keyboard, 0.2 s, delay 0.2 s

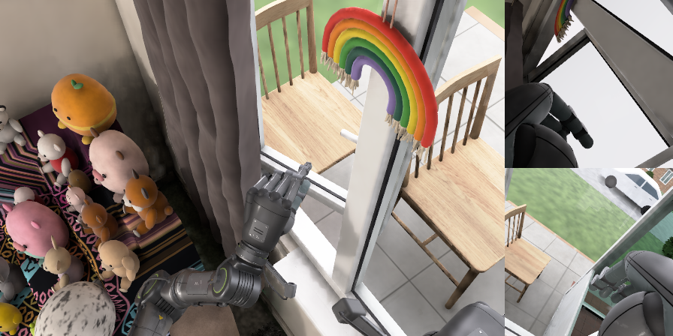R 185 673 137, 0 100 0, 83 0 56, 114, tips 18 -13 147, 25 124 148, 5 125 149, -15 125 145, -33 123 122. L 47 923 530, 55 11 83, -4 99 -11, 23, tips 18 -27 148, 18 -84 149, 8 -51 84, -12 -48 76, -26 -47 69. Camera 2291, -5 86 52, 100 6 0

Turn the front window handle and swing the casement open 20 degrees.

-
